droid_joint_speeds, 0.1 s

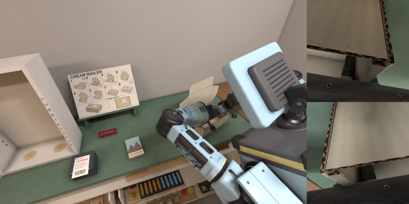R joints 136 42 -113 117 63 -68 80, 552 -187 26, 48 -2 -88, -4 100 -4, 12. L joints 137 17 -113 108 70 -72 100, 538 49 27, 47 5 -88, -7 100 2, 10. Torso joints 340. Base. Camera 9 561 753, 74 -34 -58, -47 -88 -8

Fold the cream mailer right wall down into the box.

[0.00, 0.00, 0.00, 0.00, 0.00, 0.00, 0.00, 0.91, 0.00, 0.00, 0.00, 0.00, 0.00, 0.00, 0.00, 0.93, 0.000, 0.000, 0.000, 0.00]
